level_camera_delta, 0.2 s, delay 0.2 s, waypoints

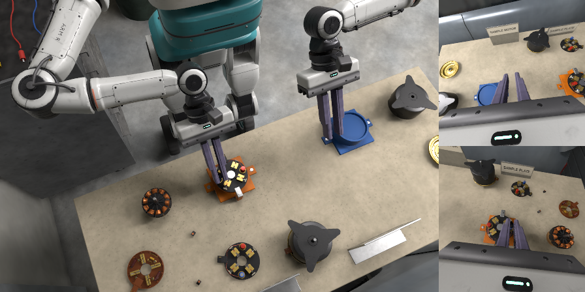R 14 852 265, 25 76 -60, -92 0 -39, 10. L 284 785 357, 25 77 -59, -92 0 -39, 18. Base. Camera 1788, 1 93 37, 100 -1 0

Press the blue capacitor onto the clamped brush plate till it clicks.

R500511500500501501490 L499501500500500500500 B501500500
